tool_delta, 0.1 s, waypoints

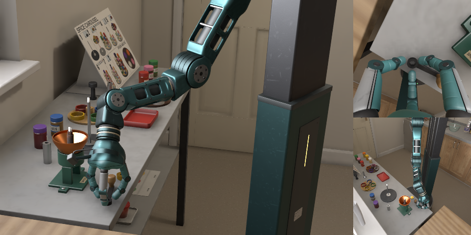R -155 751 1294, -2 100 -2, 5 2 100, 32, tips 0 -25 152, 21 12 152, -21 12 152. Base. Camera 774, 1 38 93, 100 -4 0

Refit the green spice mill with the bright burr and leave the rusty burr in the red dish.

R502502458511510499537t500480501i517510501m483510501 B500500500
